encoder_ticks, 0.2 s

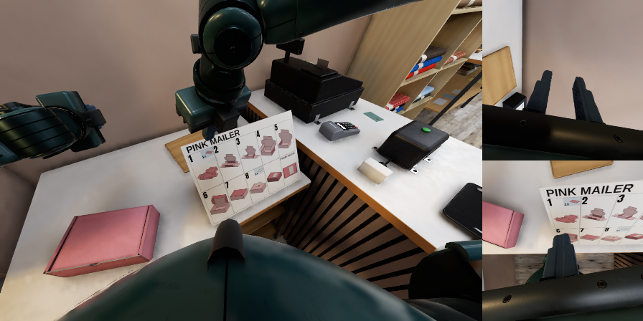R joints 132 16 -106 113 105 -58 58, 391 48 365, 35 26 -90, 60 -80 -1, 0. L joints 72 75 -69 135 23 -84 -9, 496 349 354, 86 34 -38, 35 15 92, 30. Torso joints 449. Base. Head -4 47. Camera 109 -4 577, 68 -4 -73, -6 -100 0
3550,2232,839,3332,3239,1387,2709,0,2871,2902,1267,3582,2314,1097,1946,30,449,0,0,2048,2007,2581

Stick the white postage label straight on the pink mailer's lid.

3551,2232,839,3332,3240,1387,2710,0,2871,2903,1267,3583,2314,1097,1946,30,449,-1,1,1967,2007,2581
